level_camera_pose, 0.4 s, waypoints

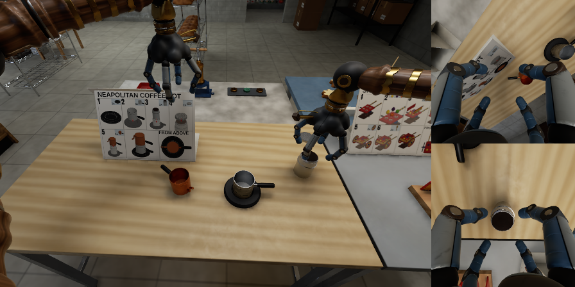R 372 533 515, 0 100 0, 73 0 69, 97, tips 0 -59 179, 58 0 179, 0 58 179, -58 0 179. L -144 348 628, 0 100 0, 100 0 -5, 100, tips 0 60 179, 59 0 179, 0 -59 179, -59 0 179. Base. Camera 680, 0 70 71, 100 0 0
R593633379500600500573500569097t500500500i500500500m500500500r500500500 L464587407500600500600500495100t500500500i500500500m500500500r500500500 B500500500

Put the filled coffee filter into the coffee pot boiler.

R593638378500600500572500569085t500506500i495500500m500495500r505500500
